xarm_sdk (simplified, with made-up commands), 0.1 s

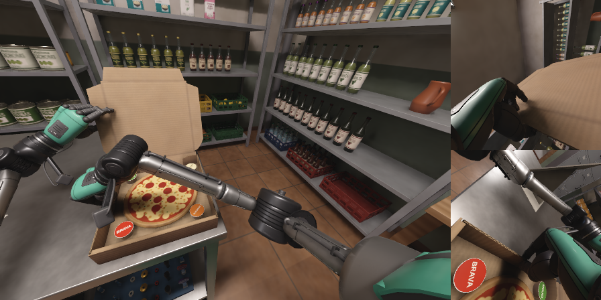R 499 159 891, 31 0 -95, 17 98 5, 0, tips 14 40 123, 17 51 125, 7 45 63, -10 43 56, -22 41 51. L 724 162 1036, 82 -56 -14, 24 55 -80, 29, tips 14 -17 124, 15 -78 126, 6 -44 74, -10 -41 66, -21 -39 60. Base. Head -20 25. Camera 170 -32 1256, 76 -31 -58, -34 -94 6
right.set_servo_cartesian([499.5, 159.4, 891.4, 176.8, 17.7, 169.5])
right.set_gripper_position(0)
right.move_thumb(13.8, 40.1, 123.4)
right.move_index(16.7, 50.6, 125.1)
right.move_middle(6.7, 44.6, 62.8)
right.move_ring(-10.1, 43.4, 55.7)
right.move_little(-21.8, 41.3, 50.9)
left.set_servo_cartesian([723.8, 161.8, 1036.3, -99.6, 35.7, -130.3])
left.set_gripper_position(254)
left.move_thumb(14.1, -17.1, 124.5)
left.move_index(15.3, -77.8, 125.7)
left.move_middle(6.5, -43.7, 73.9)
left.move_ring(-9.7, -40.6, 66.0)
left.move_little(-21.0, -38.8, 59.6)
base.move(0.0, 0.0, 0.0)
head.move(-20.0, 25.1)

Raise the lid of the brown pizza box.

right.set_servo_cartesian([498.7, 160.4, 882.8, 177.3, 17.1, 169.7])
right.set_gripper_position(2)
right.move_thumb(20.9, 77.4, 101.4)
right.move_index(25.7, 12.9, 99.2)
right.move_ring(-10.2, 43.7, 55.5)
right.move_little(-21.2, 40.9, 51.3)
left.set_servo_cartesian([705.9, 160.1, 1068.2, -97.2, 40.4, -130.4])
left.set_gripper_position(123)
left.move_thumb(16.6, -20.7, 124.4)
left.move_index(15.2, -77.6, 125.7)
left.move_middle(6.5, -43.8, 73.4)
left.move_little(-20.7, -38.7, 59.5)
base.move(0.1, -0.2, 0.0)
